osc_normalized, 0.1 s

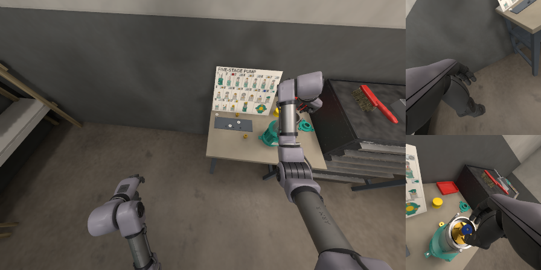R 581 -521 1058, -1 1 -100, 21 -98 -1, 33, tips 15 22 124, 23 70 125, 5 71 126, -11 40 66, -27 37 59. L 346 262 915, -1 6 -100, -100 2 1, 59, tips 15 -10 125, 24 -84 126, 5 -84 125, -14 -85 122, -36 -84 109. Base. Camera 225 -9 1574, 48 -7 -87, -14 -99 0

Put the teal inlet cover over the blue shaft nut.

[0.000, 0.001, 0.006, 0.000, 0.000, 0.000, 0.31, 0.000, 0.000, 0.000, 0.000, 0.000, 0.000, 0.000, 0.000, 0.000, 0.000, 0.000, 0.000, 0.000, 0.000, 0.000, 0.000, 0.000, 0.000, 0.000, 0.000, 0.000, -0.25, 0.000, 0.000, 0.000, 0.000, 0.000, 0.000, 0.000, 0.000, 0.000, 0.000, 0.000, 0.000, 0.000, 0.000, 0.000, 0.000, 0.000, 0.000]
